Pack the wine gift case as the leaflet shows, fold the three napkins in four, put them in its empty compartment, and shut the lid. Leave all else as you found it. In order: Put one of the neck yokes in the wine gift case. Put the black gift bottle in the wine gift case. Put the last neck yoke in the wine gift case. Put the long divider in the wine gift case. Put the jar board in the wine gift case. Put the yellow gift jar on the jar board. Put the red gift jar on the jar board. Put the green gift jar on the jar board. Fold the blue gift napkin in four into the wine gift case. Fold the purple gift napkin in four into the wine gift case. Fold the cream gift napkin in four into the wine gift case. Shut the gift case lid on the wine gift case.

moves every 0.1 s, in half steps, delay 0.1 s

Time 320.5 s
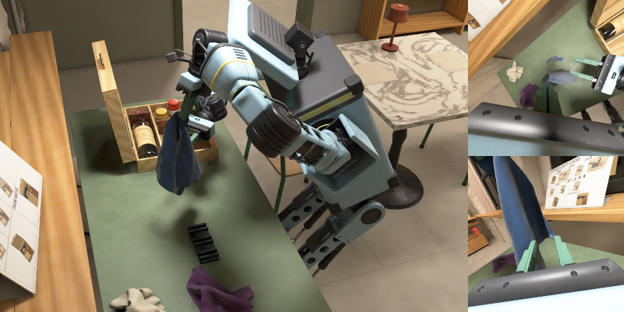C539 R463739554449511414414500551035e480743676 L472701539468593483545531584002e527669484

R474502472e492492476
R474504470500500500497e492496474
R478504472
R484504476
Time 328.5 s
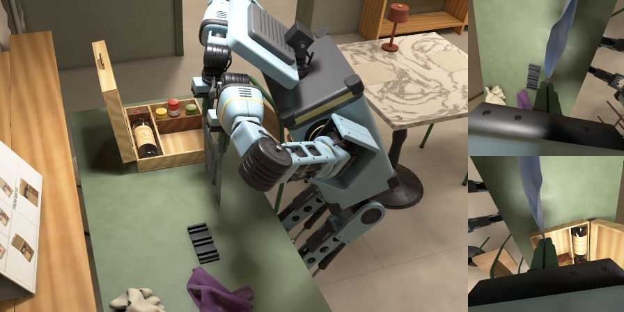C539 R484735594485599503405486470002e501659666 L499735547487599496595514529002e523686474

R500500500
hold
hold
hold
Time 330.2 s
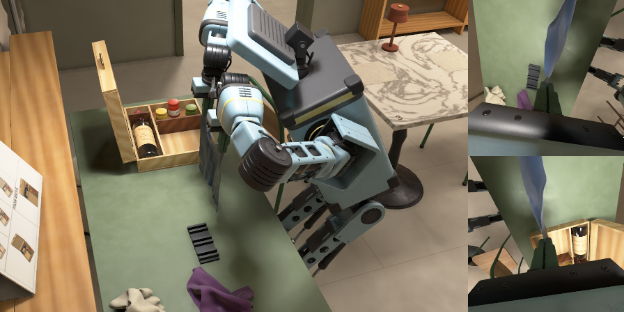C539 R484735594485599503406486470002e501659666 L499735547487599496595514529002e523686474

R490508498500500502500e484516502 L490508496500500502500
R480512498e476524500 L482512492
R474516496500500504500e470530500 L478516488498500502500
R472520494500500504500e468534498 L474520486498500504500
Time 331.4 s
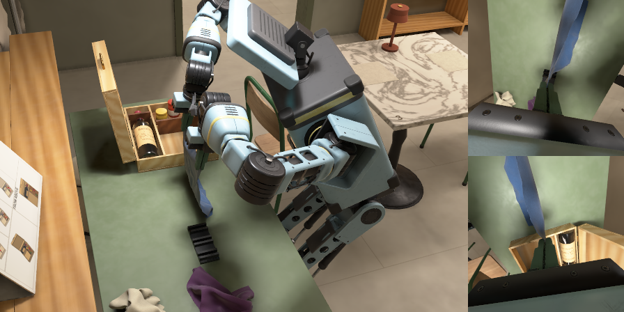C539 R465748589476597502407477471002e489672661 L480748540478597493593523529002e520696472

R460534487500500508500 L460534487496500508500
R460538487500500510500 L458536487496500508500
R460540487500500510500 L458538489498500508500e492518502
R458540487502502510500 L458540487498500508500e494516500
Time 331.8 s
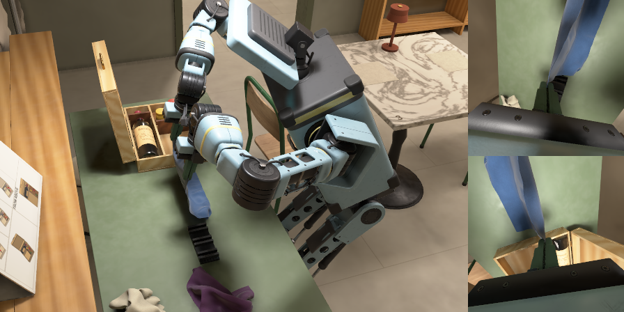C539 R456756587470595502409471471002e486677656 L471756537473596491592529528002e519700472

R456542485502502510500 L456542485498500508500e492520502
R454542485502502510500 L454542485498500508500
R454542487504502510500 L454542485498500508500
R452540485506504512500e491522456 L452540485498500508500
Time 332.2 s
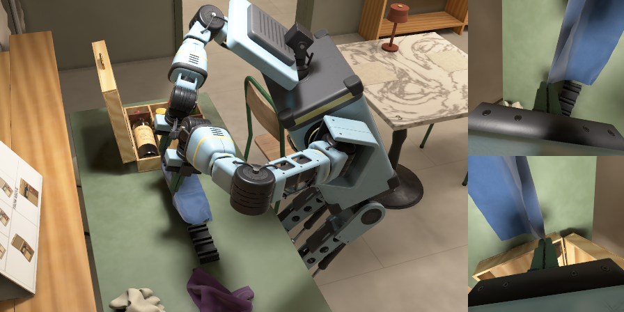C539 R445765584463593506410466472002e483683649 L461766534467594490590534528002e516705473

R452542483506504510500e491528450 L450540485498500508500
R454538483504502510500 L454536485498500508500
R460534489504502508500 L462534487498500506500
R470522490502502506500 L470522490498500506500
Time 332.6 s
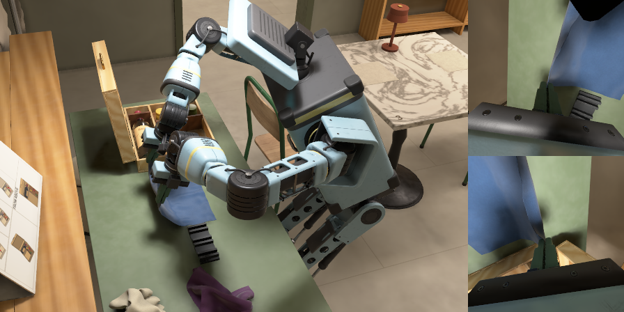C539 R435774580457590510412461472002e481690639 L451774531463592489588539527002e514710474

R480516492502502506500 L480518492
R490510496 L488508496
hold
R500500500
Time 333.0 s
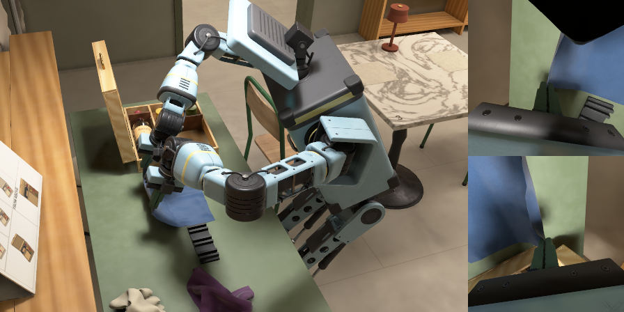C539 R432776579455588512413459473002e480692637 L448776530461592488587540527002e513712475

hold
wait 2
R506496504 L508498502
R516494508498498500500 L516494506500500502500
R524492510496498500500 L524492510
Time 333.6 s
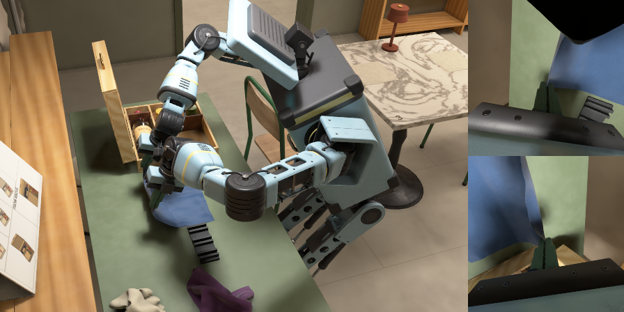C539 R433776580455589511413459473002e480691638 L449776530461591488587540527002e514711474

R532492512e496496530 L532492512498500502500
R538496513498498500500e477544556 L536494511
R538500513498498500500e463598579 L538498513
R534500518496500500500e469614572 L538502515e504494498
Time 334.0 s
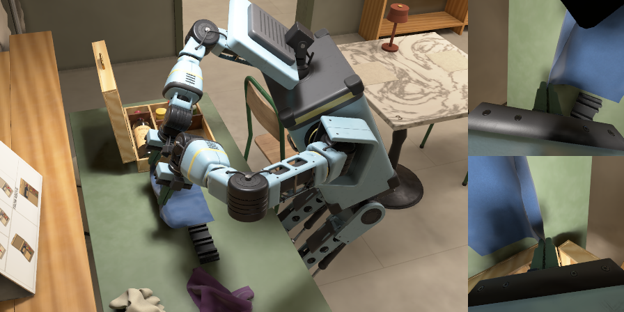C539 R441775582455589508413459472002e476700650 L456774533460591487587542527002e515711473

R534502518e483604554 L540504513e502492498
R540510515498498502500e491600540 L544510513
R544518515498498500500e498598530 L546518513
R544526517e504596524 L548526515500500500500
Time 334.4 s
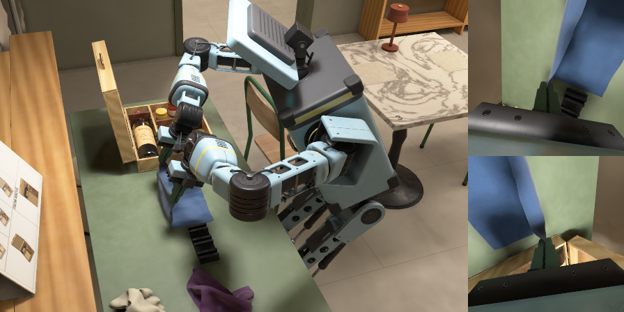C539 R450776585455589506414458472002e474722660 L465776536460591487587542527002e516711472

R540522513498500500500e510584518 L542522515
R538528513498500500500e512574516 L542528513
R536528511498498500500e512564514 L538528511
R534532512498498500500e514560514 L534532512
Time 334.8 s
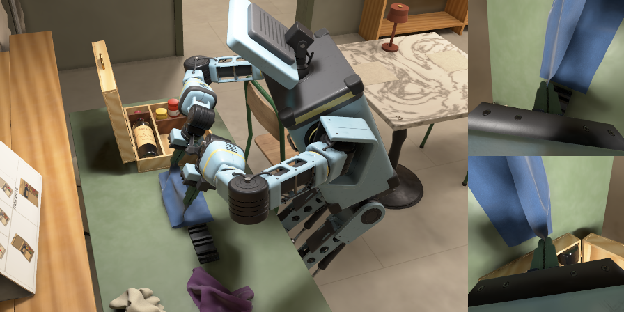C539 R459781588455589504413458473002e476739663 L475781539460591488587542527002e515713473

R530534510496500500500e516554512 L530532510
R526532508e516544512 L526532508
R520530506498498498500e514536508 L522528508
R514524504e510526508 L516522506
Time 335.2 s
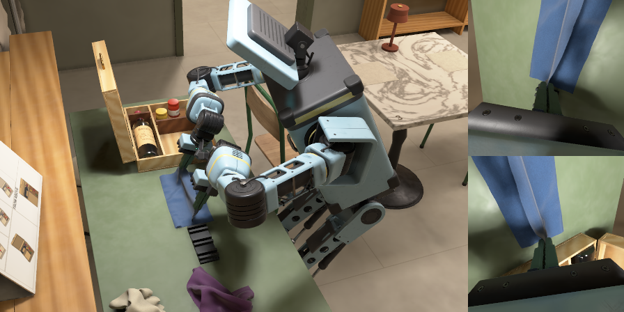C539 R465788590455590502413457473002e480749666 L481788541460591488587542527002e513718474

R510516504e508518504 L510518504
L504508502
R502502500
R500502500
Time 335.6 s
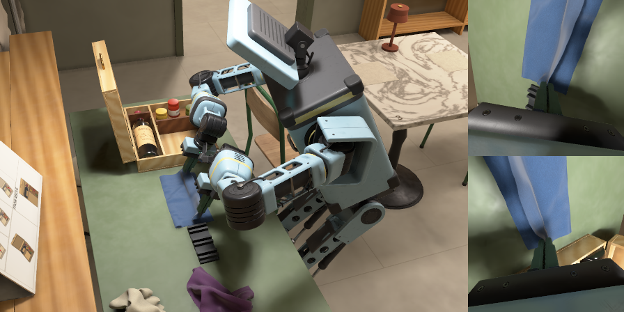C539 R467791591456590501413458473002e481751666 L483791542460591488587542527002e513719475

hold
hold
hold
R490490496502498496500 L490492496
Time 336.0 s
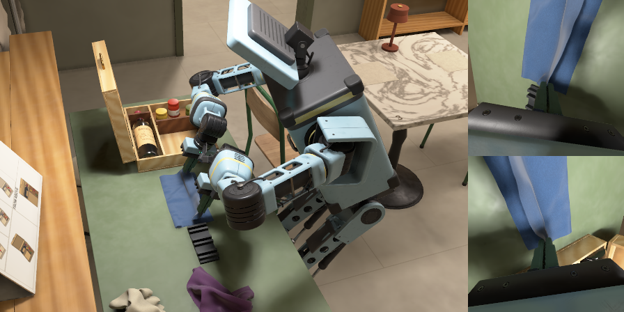C539 R467791591456590501413458473002e481751666 L483791542460591488587542527002e513719475

R478482492504496490500 L480482492
R468474488508492482500 L470474490
R462468487510490476500 L462468489
R460464487510492476500 L462464487
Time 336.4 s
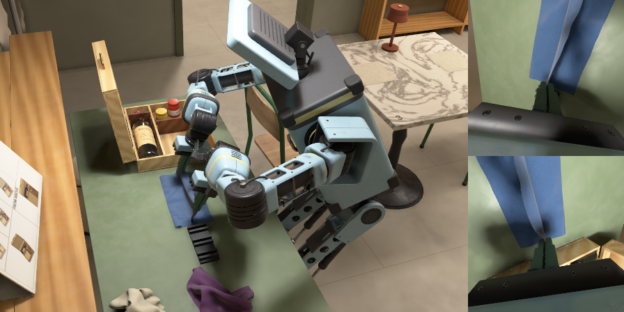C539 R460786589468595504410471467002e478746663 L477786540460591488587542527002e514716473

R462466489510492480500 L464466487
R462464487 L462466489
R460464487 L460464489
R466470490500500500500 L466468488
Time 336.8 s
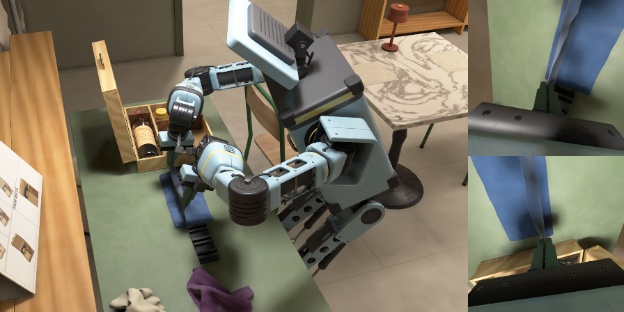C539 R451778586476597508409481463002e476740657 L469778537460591488587542527002e515712472

R474476492 L476476492
R490492496 L490490496e500490502
R506508502 L506506502e500494500
R520522508 L520520506
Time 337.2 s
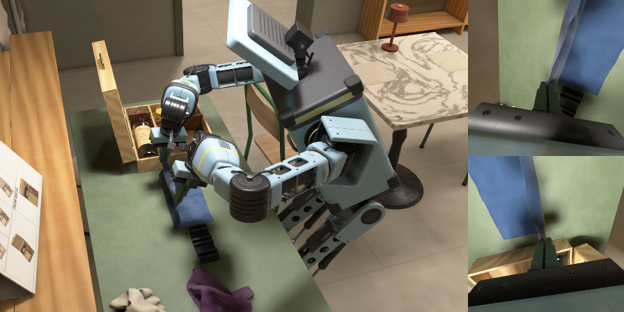C539 R449776585477597507409481462002e476739656 L466776536460591487587542527002e516710472

R526526510 L528528510
R532534510 L532536510
R534536510 L532536512
R536538511 L534538512
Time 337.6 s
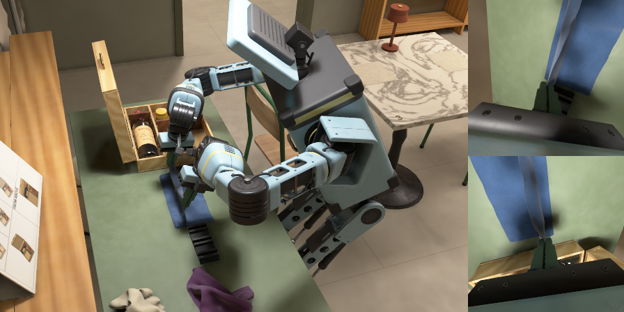C539 R456783587476597507409481463002e477743659 L473783538460591488587542527002e515714473

R538540513 L538540511
R536538511 L538540511
R532534510 L532536512
R530530510e506514512 L528530510
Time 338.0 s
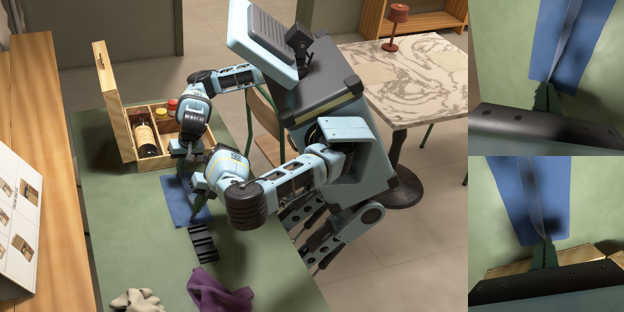C539 R464791590476597507409481463002e479749662 L481791541460591488587542527002e513720474

R526526510e506510512 L524526508
R520520508 L518520506
R516516506 L514516506
R512512504 L510512504
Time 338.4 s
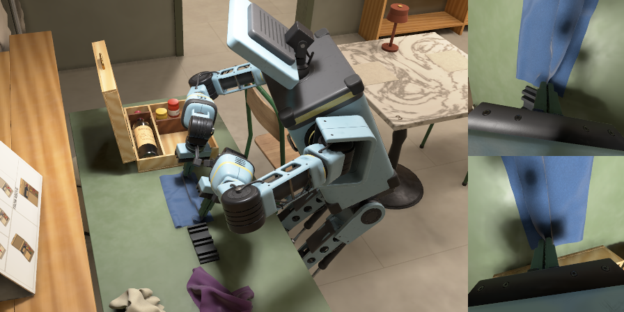C539 R468796591477597507409481462002e481751664 L485796542460591488587542527002e512723475

R506506502 L508506502
R504502500 L504504500
R502502500
hold
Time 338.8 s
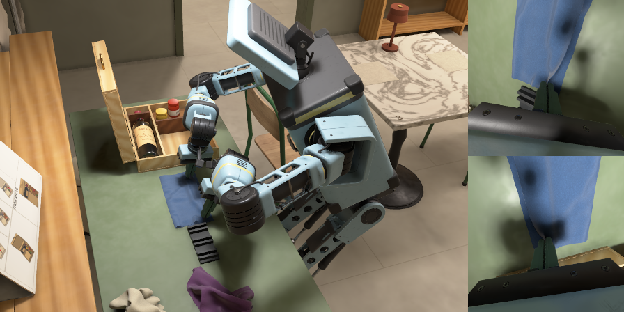C539 R469797592477597507409481463002e481752664 L486797542460591488587542527002e512724476

hold
R500498500500500500510 L500498500500500500509
R500496500500500500518 L500496500500500500518
R502496500 L502496500
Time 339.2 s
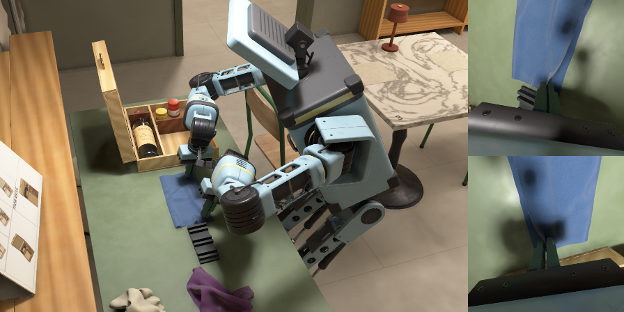C539 R469797592477597507409481463019e481752664 L486797542460591488587542527016e512724475

R502496502 L502496500
hold
hold
hold
R506494500 L506494502
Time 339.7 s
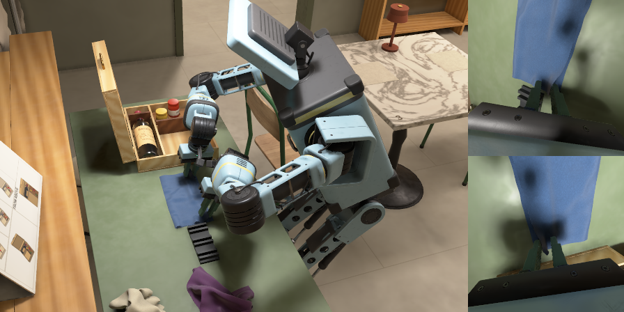C539 R470796592477597507409481462020e481752665 L486796542460591488587542527020e512723475

R510488502500500500503 L510488504500500500503e496488504
R512478504 L512478506
R510472504 L512472506
R506474498500494498500 L508476506504494500500
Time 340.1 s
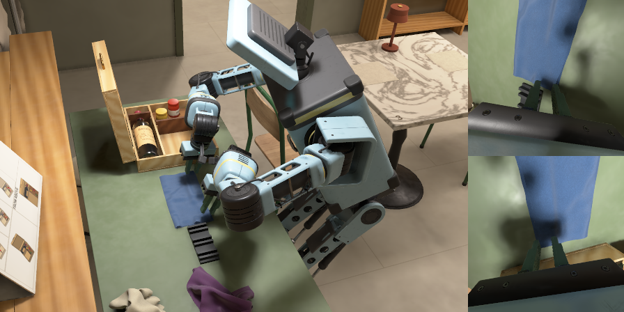C539 R472792593477597507409481463023e480751665 L489792543460591488587542527023e512720476

R500482492500486496507 L504482508510488498506
R496480486502478494500 L500482514516484498500
R492476482502472492503 L500478518520480498504
R492480480500470492500e492478490 L500482520520476500500
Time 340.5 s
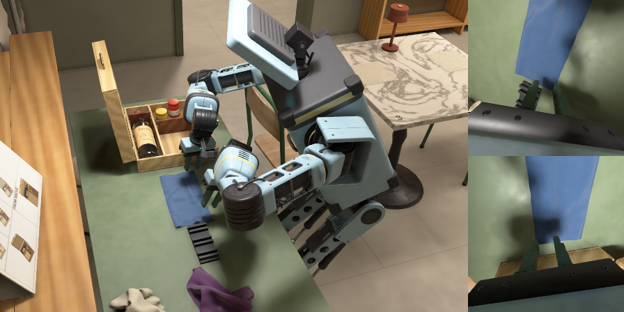C539 R471787590480598505415485449033e479747663 L489787546462592493583537541033e513720475

R492486478500468492500e490470492 L498486522520474500500
R490492476500468492500e490472488 L496492520516472500500
R490498476500468492500 L494498518512468502500
R490502476502468492500 L494502518512468504500
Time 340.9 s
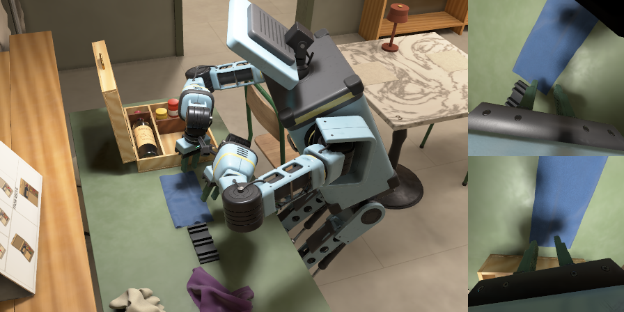C539 R469785585485599501430490430033e477742661 L489786551463593496571531563033e511722476

R488502476502468492503 L492504516512468504503
R488502474500470492500 L494506516510468502500e484508522
R490502474500468492500 L494504518510468502500e484510522
R490502476500468492500 L494504518510468502500e486516522
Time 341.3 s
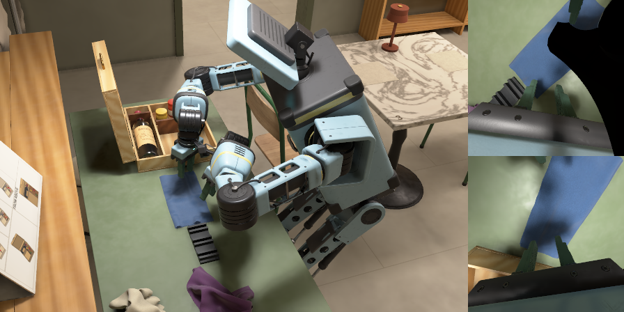C539 R467786579491600499448495415036e476741656 L487786554462592494553527581036e508725481

R490502476500468492500 L494506516510468502500e488518520
R488502476500468492500 L492504518510468502500e486516524
R490502476500470492500 L494506518510468502500e488520520
R490502476500468492503 L494506518510468504503e488518522
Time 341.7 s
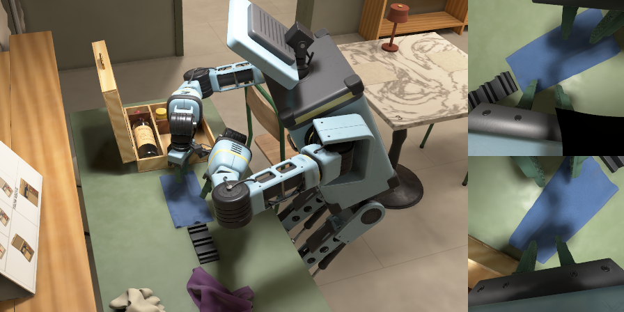C539 R464786574498600498470498405036e476740651 L486788558463592492531520593036e506729486

R490502476500468492500 L494504516510468504500
R488502476502468492500 L494504518512468502500
R488502476502468492500 L494504518510468502500
R490502476500468494500 L494506518510468502500
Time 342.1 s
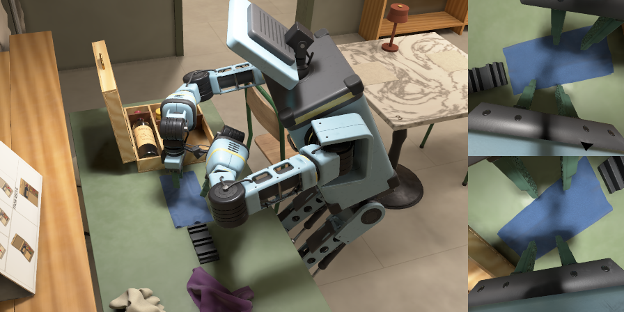C539 R461787569505600500495500400039e476738644 L485788562463592490506513599039e504733490

R490502476500468494500 L494506518510468504500
R488502476500468492503 L494504518510468504503
R488502476500470492500 L494504516510468502500
R490502480500474494500 L494506514510472502500e494510516
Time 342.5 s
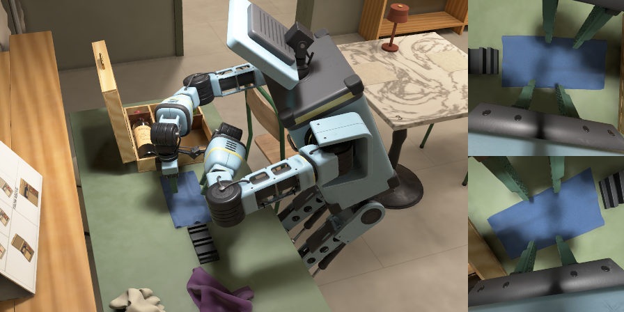C539 R459787564510599502518500402042e477737636 L483790566464593488482505598042e502738495

R492500484500476494500 L496504514508476502500
R494500488500482496500 L498502510506482502500
R496500490500488498500 L498500506504488502500
hold
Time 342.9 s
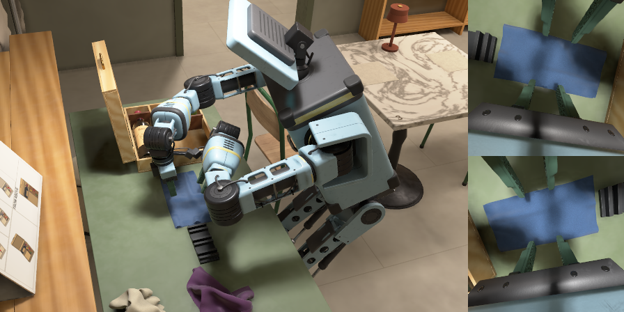C539 R457787561513599505532500405042e478736630 L483790568465593487467500594042e501739498

R500500498500498500500 L500502502
hold
L500500500
R500502500 L500500500
R500508502 L500504500
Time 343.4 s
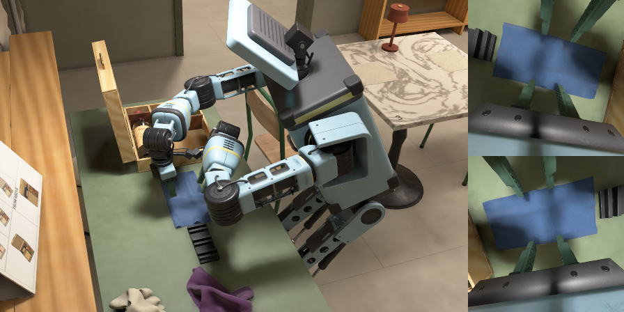C539 R457787561513599505533500406042e479736630 L483790568464593487467500594042e501740498

R498514502 L500510500
R498520502500502500500 L498514500
R498526500500502500497 L498518500500502500497
R496530502 L498520502
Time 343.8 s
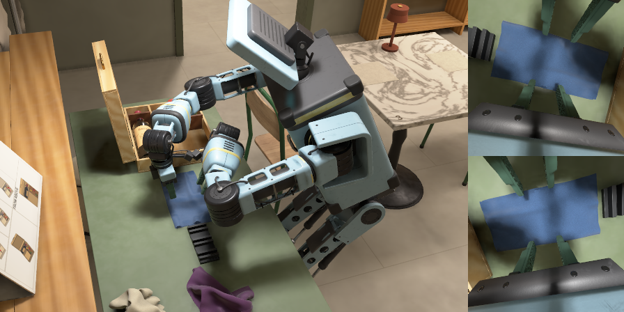C539 R457791561513599505532500405042e479738630 L483793569464593488467500595041e502741498

R496530502 L498520502
R496526502500502500500 L500518502
R498522500 L500516500
R500516500 L500512500
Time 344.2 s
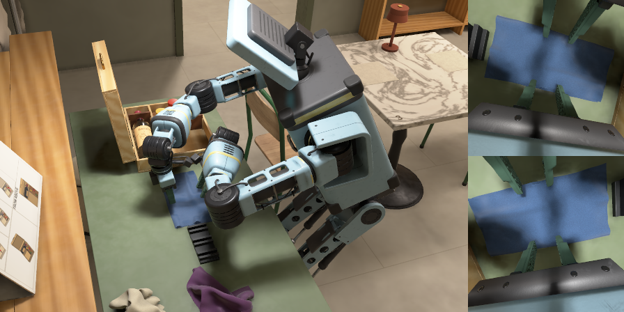C539 R456797561513599505532500405039e480740629 L482797569464593488468500595039e502743498

R500512500 L500508500500502500500
R498506502 L500504500
hold
hold
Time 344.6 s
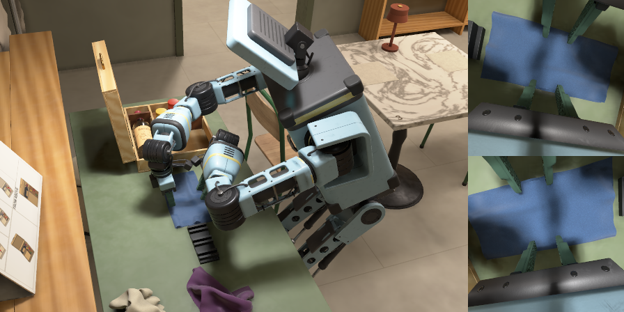C539 R456799562513599505532500405039e480741629 L482798569464593488469500595039e503744498

hold
R500504498 L498504500
R498506498 L496506502
L498506502
hold
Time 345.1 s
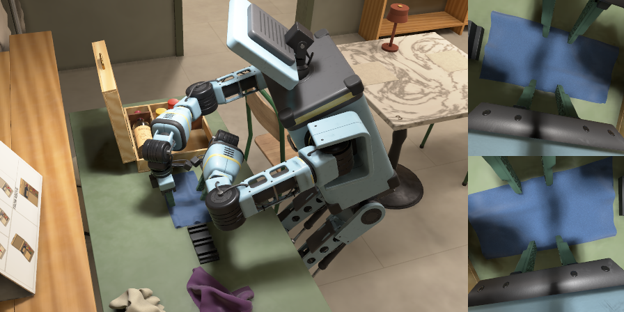C539 R456799561513599505532500405039e480741629 L482799569464593488469500595039e503744498

hold
R500506498500500500490 L500504498500500500490
R500506498500500500490 L500504498500500500490
R502506496500500500490 L500504496500500498490
R502506498500500500490 L500504496500500498490
